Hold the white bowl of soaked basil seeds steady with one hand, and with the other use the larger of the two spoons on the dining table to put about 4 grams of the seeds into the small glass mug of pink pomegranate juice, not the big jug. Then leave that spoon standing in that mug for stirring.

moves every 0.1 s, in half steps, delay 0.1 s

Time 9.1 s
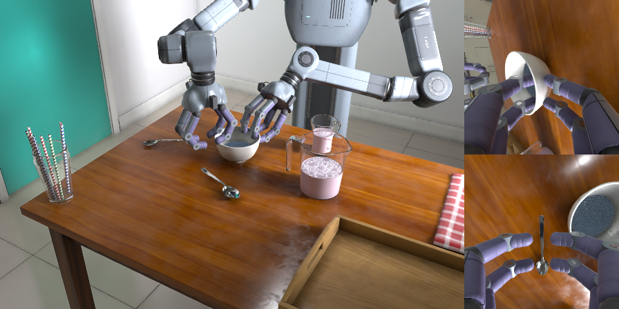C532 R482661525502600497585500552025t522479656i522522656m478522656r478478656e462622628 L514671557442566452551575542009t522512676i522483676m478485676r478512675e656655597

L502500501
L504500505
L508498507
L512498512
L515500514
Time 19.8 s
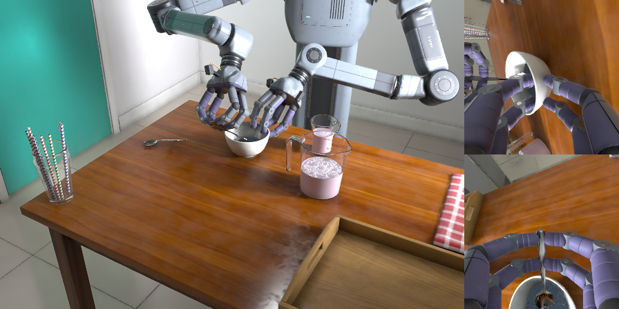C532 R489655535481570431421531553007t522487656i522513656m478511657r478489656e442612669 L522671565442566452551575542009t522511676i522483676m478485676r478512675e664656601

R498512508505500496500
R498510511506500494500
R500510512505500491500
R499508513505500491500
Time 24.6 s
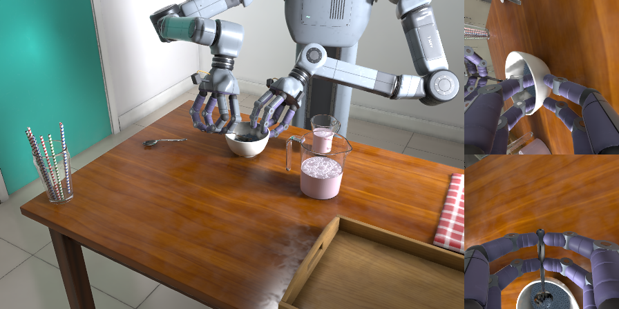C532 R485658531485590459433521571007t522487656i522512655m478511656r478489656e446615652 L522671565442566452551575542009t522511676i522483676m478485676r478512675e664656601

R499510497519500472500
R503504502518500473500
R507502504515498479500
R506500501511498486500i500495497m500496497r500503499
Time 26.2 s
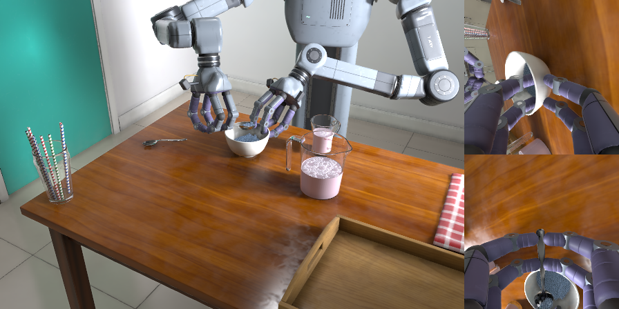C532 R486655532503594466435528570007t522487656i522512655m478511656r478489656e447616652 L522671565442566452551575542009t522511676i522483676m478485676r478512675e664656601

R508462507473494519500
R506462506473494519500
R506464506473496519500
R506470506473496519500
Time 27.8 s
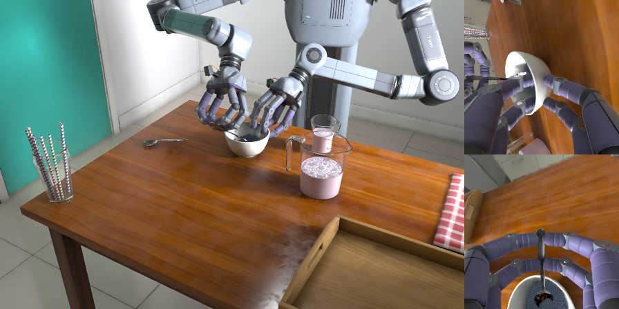C532 R489656536482571431421532553007t522487656i522512655m478511656r478489656e441611669 L522671565442566452551575542009t522511676i522483676m478485676r478512675e664656601

R498512511506498494500
R498510511505500491500
R498510511508500491500
R497508510511500490500
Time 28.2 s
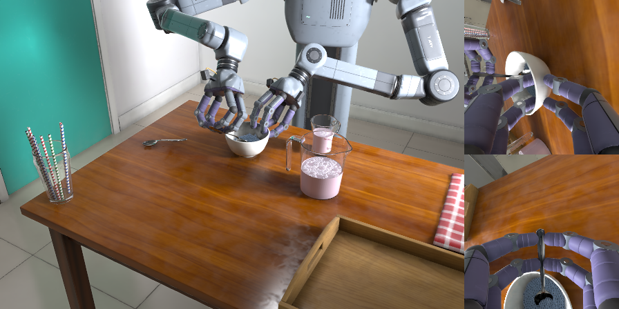C532 R489659538486574434423534554007t522487656i522512655m478511656r478489656e441610671 L522671565442566452551575542009t522511676i522483676m478485676r478512675e664656601

R492508505514500485500
R490506497519502479500
R488504488523502477500
R490504482525504478500
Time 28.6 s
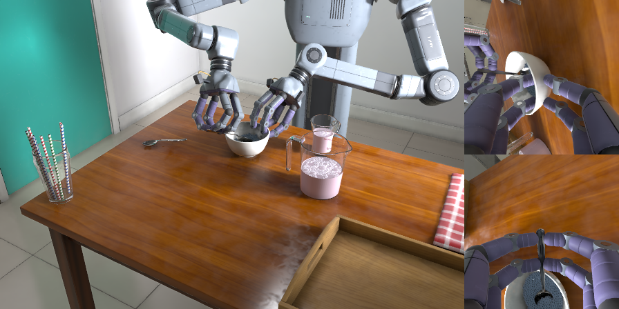C532 R488661539494582443427536559007t522487656i522512655m478511656r478489656e441610670 L522671565442566452551575542009t522511676i522483676m478485676r478512675e664656601

R492504479527504479500
R494500478529504482500
R496496479530504485500
R498492480529504489500
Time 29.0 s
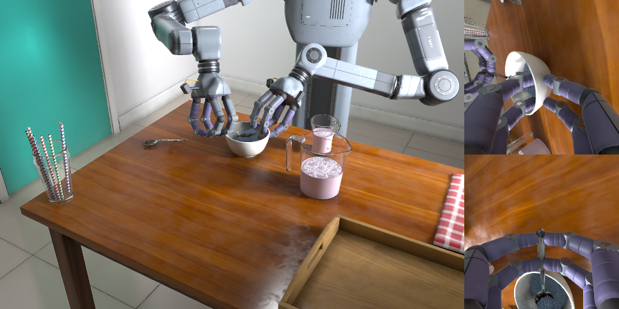C532 R486662535507592460435534568007t522487656i522512655m478511656r478489656e444615660 L522671565442566452551575542009t522511676i522483676m478485676r478512675e664656601

R500492484525504494500
R502492489518504497500
R500496496510502499500
hold
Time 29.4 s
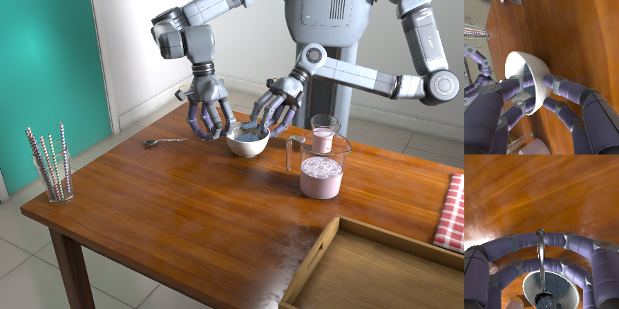C532 R486661532512597478439525575007t522487656i522512655m478511656r478489656e449617647 L522671565442566452551575542009t522511676i522483676m478485676r478512675e664656601

hold
hold
hold
hold
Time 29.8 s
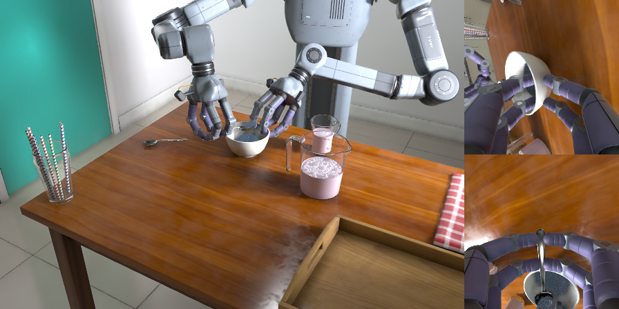C532 R486661532512597479439524575007t522487656i522512655m478511656r478489656e449617646 L522671565442566452551575542009t522511676i522483676m478485676r478512675e664656601

R499494502494500506500
R501488503488500512500
R503482506484498516500
R505478508479498520500
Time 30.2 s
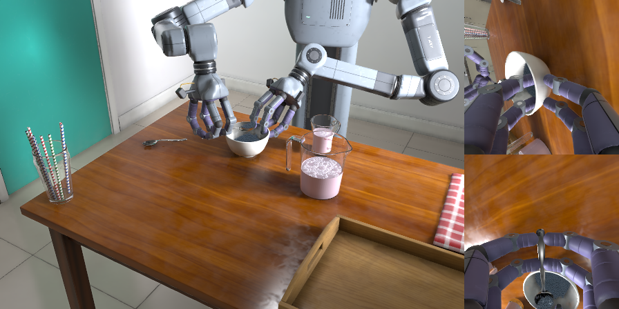C532 R486660532507596475438524574007t522487656i522512655m478511656r478489656e448616648 L522671565442566452551575542009t522511676i522483676m478485676r478512675e664656601

R504476509475498522500
R506476510474498524500
R506476510474498524500
R507478509474498524500
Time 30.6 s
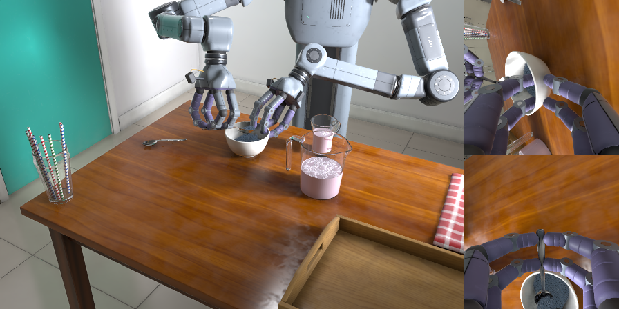C532 R486654534490589456432526568007t522487656i522512655m478511656r478489656e444612657 L522671565442566452551575542009t522511676i522483676m478485676r478512675e664656601

R510486511478500526500
R515492514481502528500
R520498514484504530500
R519502511486506527500
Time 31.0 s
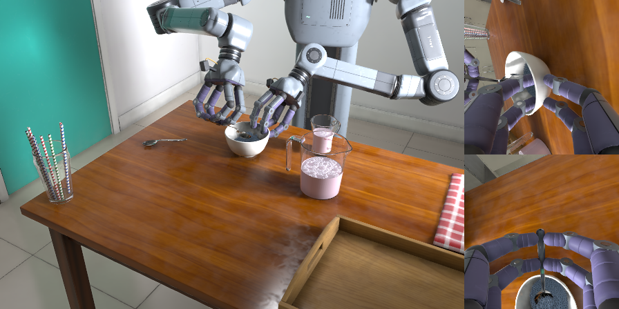C532 R488651536473577442427523564007t522487656i522512655m478511656r478489656e443611659 L522671565442566452551575542009t522511676i522483676m478485676r478512675e664656601

R513504505491506520500
R505504499497506512500
R498506492504504500500
R489506487510502492500
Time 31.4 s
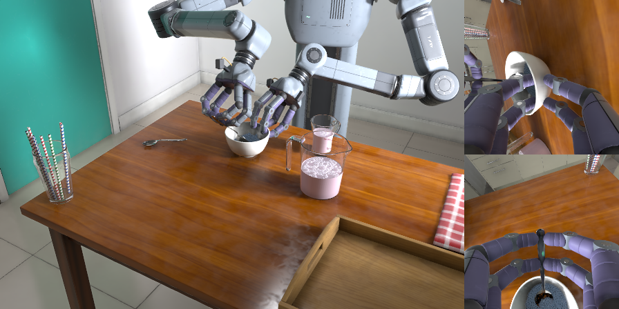C532 R490652536461569439427517566007t522487656i522512655m478511656r478489656e444613656 L522671565442566452551575542009t522511676i522483676m478485676r478512675e664656601

R485506486512500484500t500503497i500497499r500504498
R485508486514498480500
R485512486518500478500
R485514486519500476500
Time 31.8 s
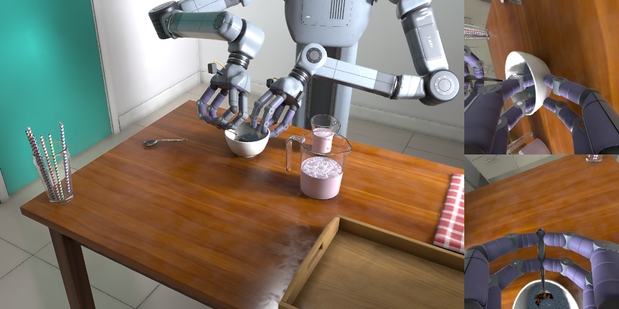C532 R487654533470579447429519568007t522487655i522513656m478511656r478489656e445614654 L522671565442566452551575542009t522511676i522483676m478485676r478512675e664656601

R486516489520500474500
R487518490521500473500
R489516491522500471500
R492514493522500471500
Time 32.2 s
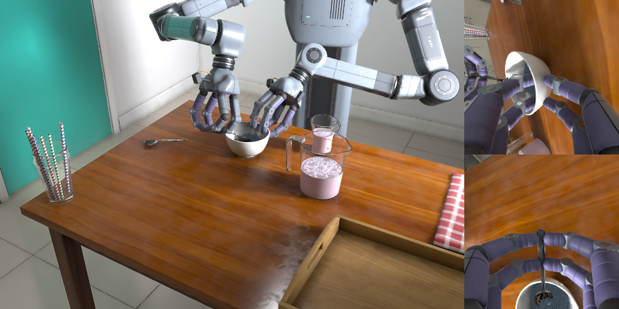C532 R485658532484590458433521571007t522487655i522513656m478511656r478489656e446614652 L522671565442566452551575542009t522511676i522483676m478485676r478512675e664656601

R498510499520500470500
R505506503518500473500
R505504503517500480500
R506500501511500486500
